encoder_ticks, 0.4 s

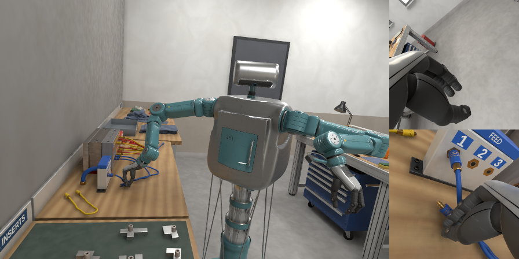R joints 74 63 -115 100 33 -72 139, 419 -462 17, 10 0 -100, 29 -96 3, 0, tips 16 40 125, 21 53 126, 4 53 125. L joints 114 110 -111 141 47 -100 97, 275 505 238, 0 0 -100, -34 -94 0, 28, tips 15 -26 125, 21 -68 126, 4 -68 125. Torso joints 403. Base. Camera 1206 596 633, -76 -61 -22, -64 77 8
2893,2767,744,3183,2420,1225,3633,0,16,40,125,21,53,126,4,53,125,3342,3296,785,3648,2587,905,3155,28,15,-26,125,21,-68,126,4,-68,125,403,0,0,2048

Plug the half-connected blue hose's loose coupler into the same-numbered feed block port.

2886,2763,744,3170,2428,1241,3632,0,15,47,125,21,47,125,5,47,126,3342,3293,785,3649,2588,903,3157,28,15,-26,125,21,-68,126,4,-68,125,402,0,0,2048
